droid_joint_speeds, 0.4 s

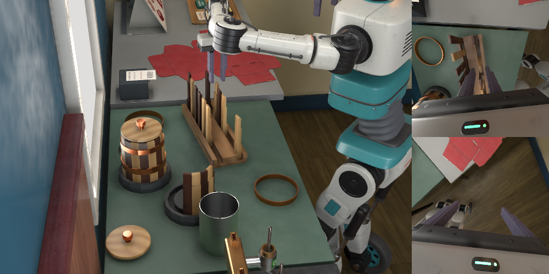R joints -17 130 24 114 -54 77 -145, 381 -318 321, 0 0 -100, 0 -100 0, 128. L joints 101 39 -104 91 98 -83 17, 505 203 194, 0 0 -100, -55 -83 0, 30. Torso joints 379. Base. Camera -516 1555 1130, 51 -64 -57, -78 -62 0

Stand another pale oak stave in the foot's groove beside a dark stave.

[0.00, 0.00, 0.00, 0.00, 0.00, 0.00, 0.00, 0.00, -0.14, -0.04, -0.03, -0.03, -0.10, 0.12, 0.01, 0.77, 0.000, 0.000, 0.000, 0.000]
